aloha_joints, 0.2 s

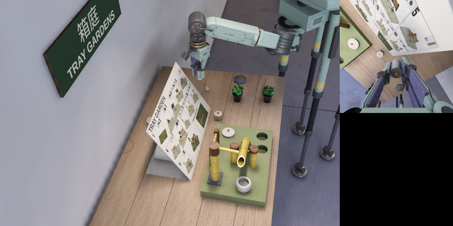R joints -46 120 80 69 64 109 -41, 771 54 1080, 0 0 -100, 19 -98 0, 22. Torso joints 589. Base. Camera 1391 1175 2091, -27 -67 -69, -88 46 -10
[-0.797, 2.101, 1.396, 1.199, 1.110, 1.901, -0.715, 0.18, 0.589, 0.000, 0.000, 0.000]

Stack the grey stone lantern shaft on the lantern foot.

[-0.896, 2.066, 1.405, 1.218, 1.144, 1.884, -0.645, 0.00, 0.589, 0.000, 0.000, 0.000]
